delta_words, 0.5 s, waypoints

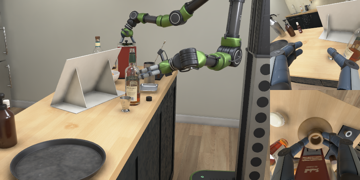R -57 407 2403, 4 100 -1, 99 -4 13, 34, tips 0 -24 145, 12 27 147, -12 27 147. L 28 364 1431, -94 33 9, 18 26 95, 68, tips 0 43 145, 12 -42 147, -12 -42 146. Base. Camera 1491, 0 29 96, 100 1 0

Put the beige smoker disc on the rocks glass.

R left 6 down 17 away 1 tipaway 0 close 15t500519493i500480493m500481494 L right 1 tipaway 0 open 1t500500500i500499500m500500500 B500500500
